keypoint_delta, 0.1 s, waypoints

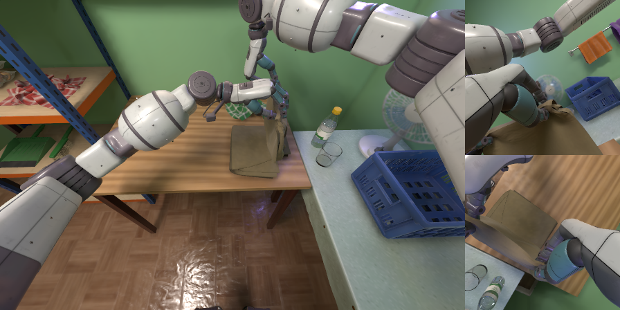R 151 339 621, 72 69 0, -69 72 0, 2, tips 22 39 154, 31 62 155, 6 61 154. L 151 340 440, 72 70 0, -70 72 0, 3, tips 21 -45 153, 33 -68 154, 7 -69 155. Base. Head 0 52. Camera 1384, 0 78 62, 100 0 0

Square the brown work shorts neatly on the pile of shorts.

R535461501495505502502498502t504543482i497474488m500489494 L535463498501497503495504503t505465485i496521490m500514493 B500500500 E496499
